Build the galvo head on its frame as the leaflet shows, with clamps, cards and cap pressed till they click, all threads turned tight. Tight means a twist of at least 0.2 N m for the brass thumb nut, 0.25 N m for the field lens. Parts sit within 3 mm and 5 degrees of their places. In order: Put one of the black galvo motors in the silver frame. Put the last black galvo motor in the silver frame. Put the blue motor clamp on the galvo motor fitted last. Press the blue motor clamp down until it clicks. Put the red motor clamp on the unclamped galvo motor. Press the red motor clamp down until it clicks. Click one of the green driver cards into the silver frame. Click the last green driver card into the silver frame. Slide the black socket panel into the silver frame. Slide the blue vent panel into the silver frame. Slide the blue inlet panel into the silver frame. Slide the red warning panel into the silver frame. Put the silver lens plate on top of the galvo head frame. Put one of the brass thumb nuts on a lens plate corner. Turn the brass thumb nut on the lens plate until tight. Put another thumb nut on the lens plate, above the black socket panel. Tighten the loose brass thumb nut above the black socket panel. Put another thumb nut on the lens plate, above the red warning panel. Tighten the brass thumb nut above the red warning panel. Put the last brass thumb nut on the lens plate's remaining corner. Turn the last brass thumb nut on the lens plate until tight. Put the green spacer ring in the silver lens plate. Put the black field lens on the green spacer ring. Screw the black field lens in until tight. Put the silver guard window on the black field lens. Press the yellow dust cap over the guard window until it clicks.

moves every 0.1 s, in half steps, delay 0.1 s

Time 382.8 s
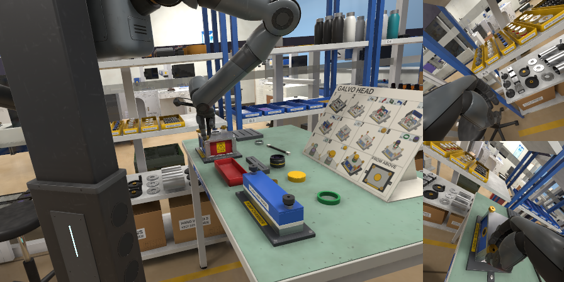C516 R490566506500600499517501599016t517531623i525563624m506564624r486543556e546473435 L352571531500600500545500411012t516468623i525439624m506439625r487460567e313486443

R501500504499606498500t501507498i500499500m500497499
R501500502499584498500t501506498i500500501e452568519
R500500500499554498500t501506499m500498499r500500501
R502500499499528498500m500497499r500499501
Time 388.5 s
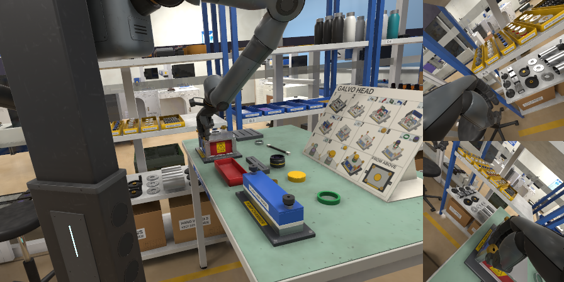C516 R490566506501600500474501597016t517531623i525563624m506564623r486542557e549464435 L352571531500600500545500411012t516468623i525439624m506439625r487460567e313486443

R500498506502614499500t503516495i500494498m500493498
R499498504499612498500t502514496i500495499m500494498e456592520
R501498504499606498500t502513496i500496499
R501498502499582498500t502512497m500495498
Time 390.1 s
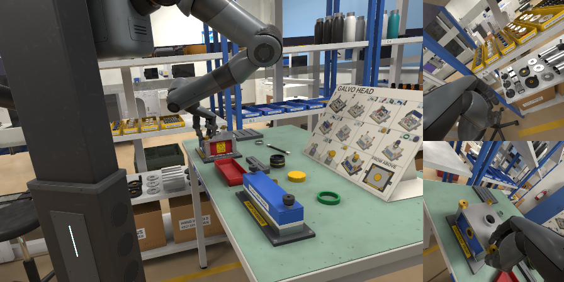C516 R490566506500600500575500566021t517528624i525565624m506567624r486542557e538488437 L352572531500600500545500411012t516468623i525439624m506439625r487460567e313486443

R501500497500388500500t500499499i500501500
R501500496501384502500e538406488
R499500496499384503500t500499500r500500501
R501500497498384501500t500499500
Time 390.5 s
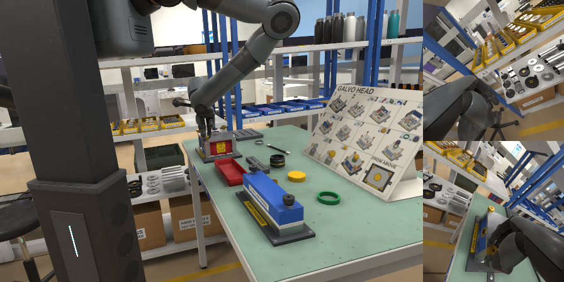C516 R490566506501600500508499600024t517526623i525567624m506568624r486542557e547470434 L352572531500600500545500411012t516468623i525439624m506439625r487460567e313486444

R499498498499384503500
R502498499501382502500i500501500r500499504
R502498499501384502500r500499505
R502498499498386501500m500501500r500499505e485462599
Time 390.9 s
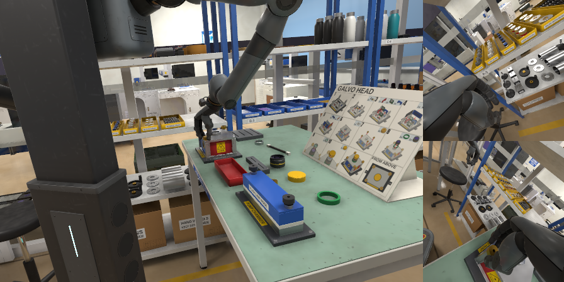C516 R490566506502600501430500571025t517525623i525567624m506568624r487542558e550457442 L352572531500600500545500411012t516468623i525439624m506439625r487460567e313486444

R504498501498384501500r500499504
R506502498496384499500
R503500501497382499500r500499502e456496602
R503498501497384499500r500500501
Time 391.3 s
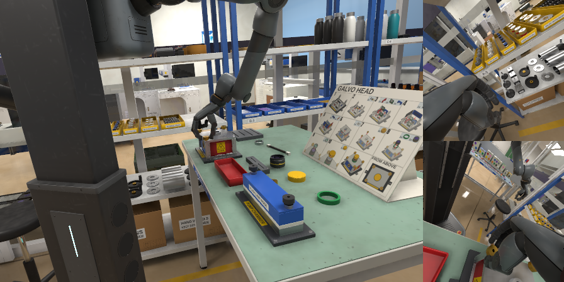C516 R490566506501600502400501495027t517525623i525568624m506569624r487540564e545453462 L352572531500600500545500411012t516468623i525439624m506439625r487460567e313486443

R501498502497384499500r500500501
R501500502497384499500r500500501
R501500504500384500500i500501500r500500501e430494585
R501500502499390498500r500500501
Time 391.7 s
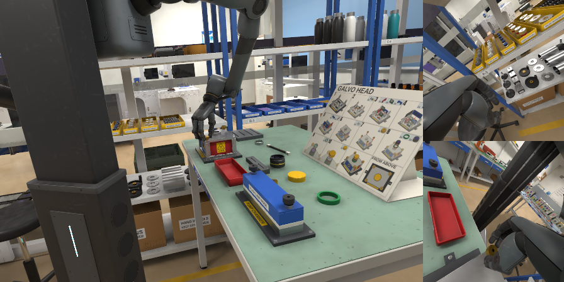C516 R491566506500600502430502428027t517525623i525568624m506569624r487540565e534453480 L352572531500600500545500411012t516468623i525439624m506439625r487460567e313486443

R499498503499414498500e456502541
R499498503497442499500
R500500500499470498500
hold
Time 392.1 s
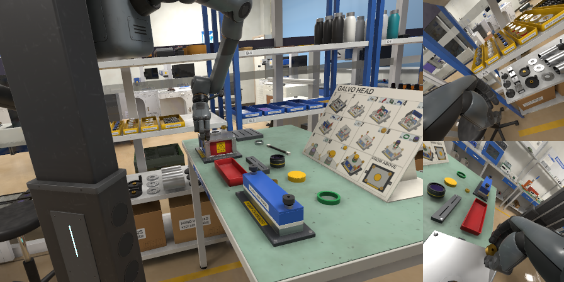C516 R491565506500600501497501400027t517525623i526569624m506569624r487540566e524452490 L352572531500600500545500411012t516468623i525439624m506439625r487460567e313486443

R500500500
hold
Rt500502500i500498500m500498500
R500500500500504500500t500504500i500496500m500496500
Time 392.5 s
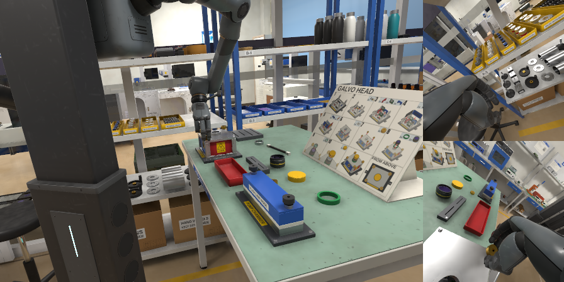C516 R491565506500600501502501400027t517525623i526569624m506569624r487540566e523452491 L352572531500600500545500411012t516468623i525439624m506439625r487460567e313486444

R500500500500506500500m500496500
R499500498500506500500t500504500i500499500m500499500
R499500498500510500500t502519494i499493498m500493497r500500498
R499500498500522500500t503532487i499486495m500487494r500500497
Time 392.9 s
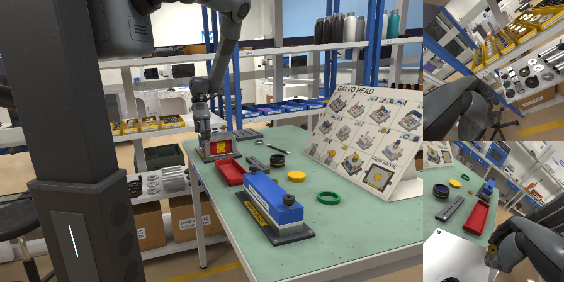C516 R491565506501600501498502400021t517528624i525565624m506565624r487540566e524452491 L352572531500600500545500411012t516468623i525439624m506439625r487460567e313486443

R501500497498540501500t504533486i499486495m500487494
R498500494501568502500i499485495m500486494r500500497
R498498494501594502500t504529488r500500497
R498498494501608502500t504526490i499487496m500488495
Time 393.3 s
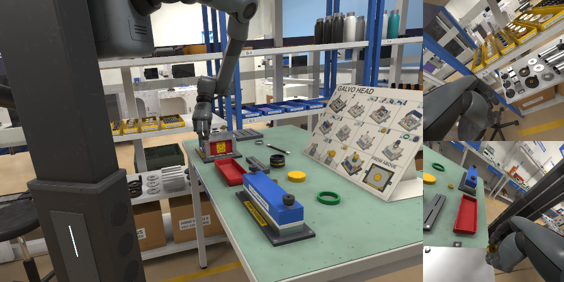C516 R491566507501600502460502408016t516531623i525564624m506563623r487540563e529453486 L352572531500600500545500411012t516468623i525439624m506439625r487460567e313486443

R496500495500612500500t504523492i499490497m500491497r500500497
R494500495500614500500t503518494i499493498m500493497
R495500497501614502500t503514496i500496499m500495498r500501497
R493500498501614502500t502511497i500497499m500496499
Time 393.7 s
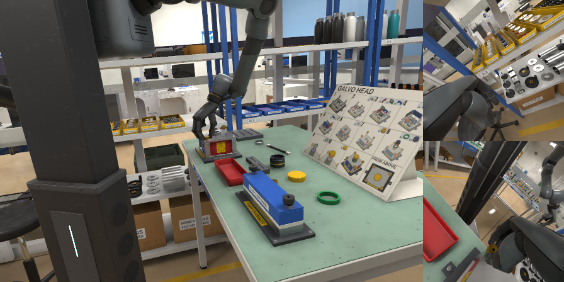C516 R491566506501600501410502457017t516530623i525563624m506564623r487540560e541454470 L353572531500600500545500411012t516468623i525439624m506439625r487460567e313486444

R494500500501614502500t502510498i500498500m500497500r500501498
R494500500500614500500m500497499r500501499
R494500500502612499500t502513497i500497500m500496499r500501499
R494500502502612499500t502512497i500497499r500501499
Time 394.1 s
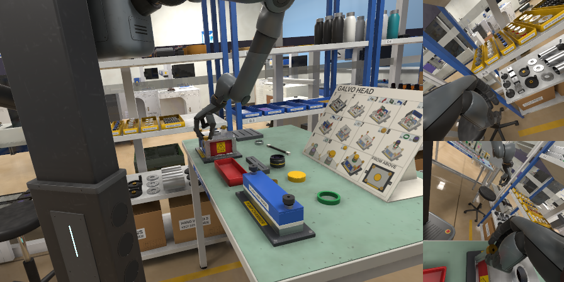C516 R490566506501600500412501547018t516529624i525563624m506564624r487542557e548454452 L353571531500600500545500411012t516468623i525439624m506439625r487460567e313486444

R496500501500614500500t502510497i500499499m500497499
R499500503500614500500t502508498m500498500
R499500503502612499500t502506498i500501500m500499499
R497498505502614499500t502509498i500498500m500497499e481570487
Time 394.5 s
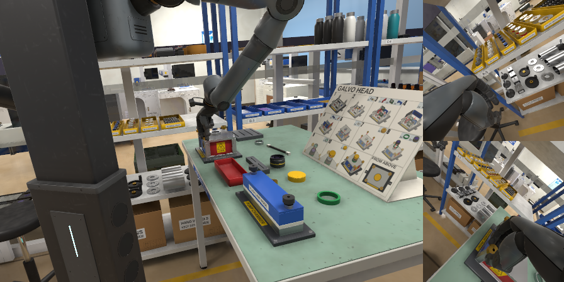C516 R490566506501600499476501597018t517529623i525563624m506564624r486543556e549462437 L352571531500600500545500411012t516468623i525439624m506439625r487460567e313486443

R499498504502612499500t502515496i500495499m500494498
R499498504501612497500t502519494i499493498m500491497e464588518
R501500504499606498500t502518494
R501498502499582498500t502516495
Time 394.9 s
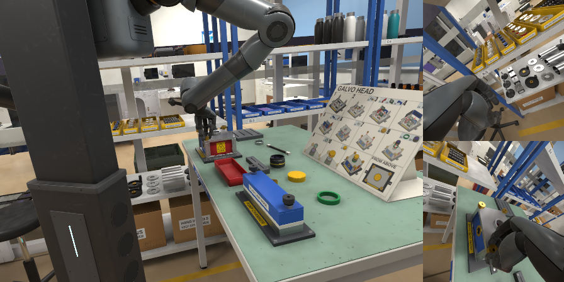C516 R490566506500600500553500585016t517531623i525563624m506564624r486543556e544478436 L352572531500600500545500411012t516468623i525439624m506439625r487460567e313486443

R501498502499556498500t501514496i500495499m500492497e469546516
R500500500501530497500t501513496i500496499
Rt501510498i500497500m500494498
Rt501507499i500499500m500496499
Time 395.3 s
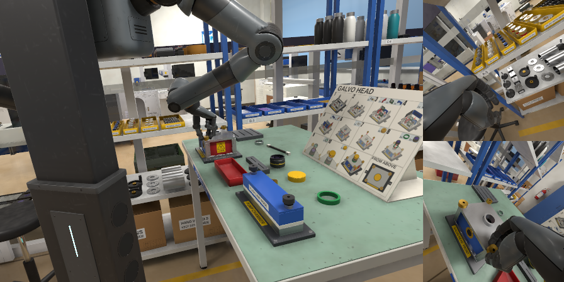C516 R490566506500600500579500561016t517531623i525563624m506564624r486543556e538488439 L352572531500600500545500411012t516468623i525439624m506439625r487460567e313486443

Rt501505499
Rt500504499i500499500m500497499
R500500500498498501500t500501500i500499500m500499500
R500500500498492501500t500500499i500501500m500500499
R500500500500478500500t500499500m500501500
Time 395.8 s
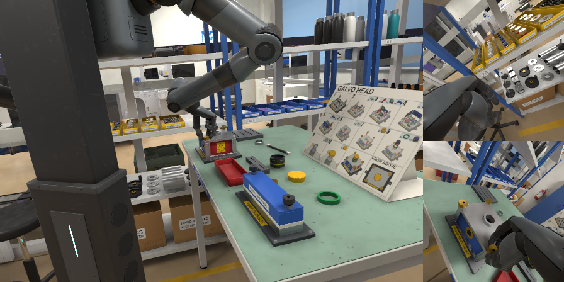C516 R490566506500600499579500562018t517529624i525563625m506565625r486543556e538488439 L352572531500600500545500411012t516468623i525439624m506439625r487460567e313486443

R500500500500458500500t500499500i500502500m500502500
R500500500500428500500t500498500i500503500m500503500e538438486
R501500497500402500500t500497500
R501500497501388502500e540410481
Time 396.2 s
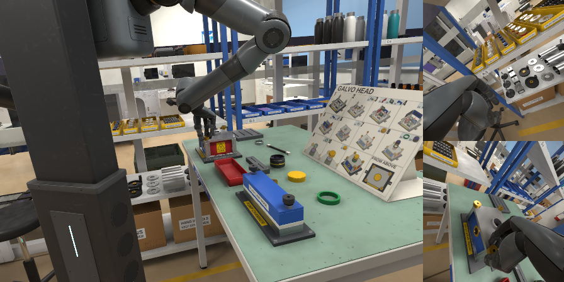C516 R490566506501600499548500588023t518527624i525566625m506568624r486543556e542481438 L352572531500600500545500411012t516468623i525439624m506439625r487460567e313486443

R501500497501384502500
R501498497501384502500i500501500r500499504e520428504
R501498497501384502500t499500500r500497506
R501500497499384503500i500501500r500498508
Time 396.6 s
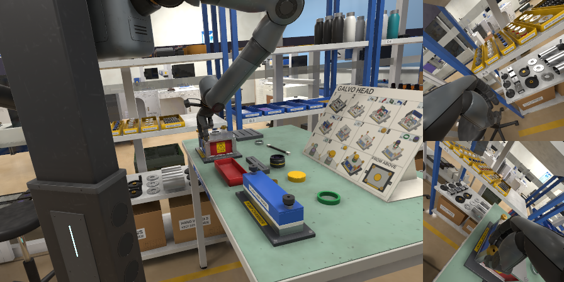C516 R490566506502600500477500597026t518525624i525567625m506569624r487542557e549464436 L352571531500600500545500411012t516468623i525439624m506439625r487460567e313486444

R502500499499384503500
R503498501501384502500r500500504e489460593
R504498501500382500500e481476594
R504498501497384499500
